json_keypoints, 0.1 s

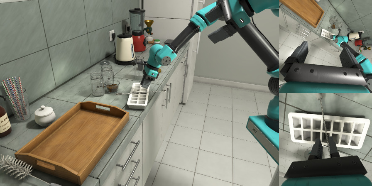R 678 -426 85, 38 3 -93, 8 -100 0, 22. L 500 -54 462, 65 -44 -62, -15 -87 46, 94. Camera 794 630 593, -7 -88 -47, -100 8 0
{"right": {"points": [632.6, -430.4, 195.7, 676.4, -405.6, 84.8, 679.6, -447.4, 84.7]}, "left": {"points": [421.7, -1.7, 536.5, 491.7, -104.0, 488.8, 508.5, -4.4, 436.0]}}

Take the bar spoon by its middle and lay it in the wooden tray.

{"right": {"points": [643.4, -429.5, 196.9, 688.1, -404.9, 86.3, 691.3, -446.7, 86.3]}, "left": {"points": [421.8, -1.6, 536.5, 491.8, -104.0, 488.8, 508.6, -4.4, 436.0]}}
